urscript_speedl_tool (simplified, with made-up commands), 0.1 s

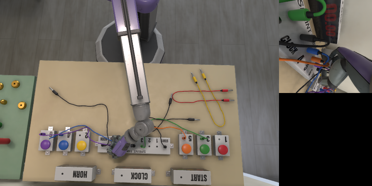R -138 1041 -13, -75 63 17, -17 7 -98, 9, tips 18 27 104, 18 66 105, 6 36 85, -9 32 80, -18 32 70. Base. Camera 1120, 0 97 23, 100 0 0

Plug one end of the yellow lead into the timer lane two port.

speedl(in_tool([0.009, 0.000, -0.089, 0.00, 0.00, 0.00]), a=5)
rq_move(233)
set_thumb([0.000, 0.000, 0.000])
set_index([0.000, 0.000, 0.000])
set_middle([0.000, 0.000, 0.000])
set_ring([0.001, -0.010, -0.009])
set_little([0.000, 0.000, 0.000])
set_base([0.000, 0.000, 0.00])
